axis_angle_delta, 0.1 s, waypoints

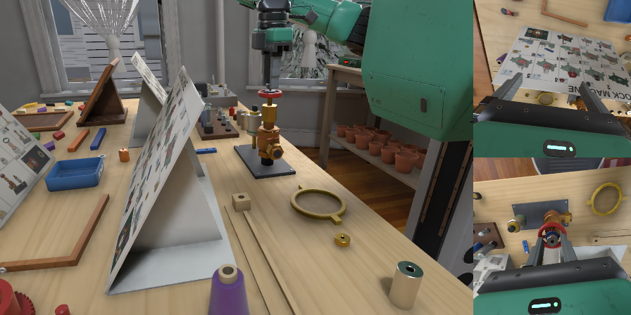R 381 -129 227, 0 0 -100, -15 99 0, 31. L 632 92 320, 0 0 -100, 0 -100 0, 110. Base. Camera 607 578 344, -18 -90 -40, -98 20 0

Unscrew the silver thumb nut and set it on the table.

right position: 0.0 0.0 0.0; rotation: -0.02 0.00 -1.00 0.4; gripper: 0.1
left position: 0.0 0.0 0.0; rotation: -0.56 0.83 -0.08 0.1
base: 0.0 0.0 0.0
